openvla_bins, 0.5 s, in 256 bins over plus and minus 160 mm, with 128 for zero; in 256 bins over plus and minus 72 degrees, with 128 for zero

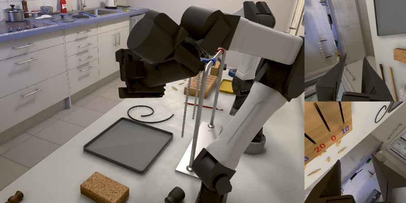R 202 -164 1242, -83 56 1, -14 -20 -97, 75. L -35 -46 584, -67 12 73, 9 99 -8, 41. Camera 506, 5 -90 -44

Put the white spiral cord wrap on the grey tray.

128 128 128 128 128 128 255 168 87 139 86 157 193 102
